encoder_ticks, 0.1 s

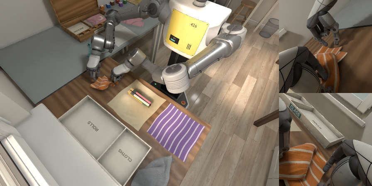R joints 11 65 -25 126 43 -50 27, 569 -333 36, 15 7 -99, 89 42 17, 14, tips 15 29 133, 17 72 135, 7 47 79, -11 44 70. L joints 87 7 -106 108 25 -76 116, 484 -228 18, 16 -7 -99, -89 41 -17, 8, tips 16 -35 133, 17 -72 135, 6 -46 79, -11 -43 71. Torso joints 670. Base. Camera 881 251 774, -46 -32 -83, -64 77 6
2167,2790,1761,3479,2534,1479,2360,14,15,29,133,17,72,135,7,47,79,-11,44,70,3041,2130,846,3274,2332,1181,3368,8,16,-35,133,17,-72,135,6,-46,79,-11,-43,71,670,0,0,2048

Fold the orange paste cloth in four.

2163,2780,1754,3470,2525,1487,2352,18,15,26,134,16,74,135,7,47,80,-11,44,72,3040,2129,845,3272,2331,1181,3369,11,15,-32,134,16,-71,135,6,-47,79,-11,-43,71,670,0,0,2048
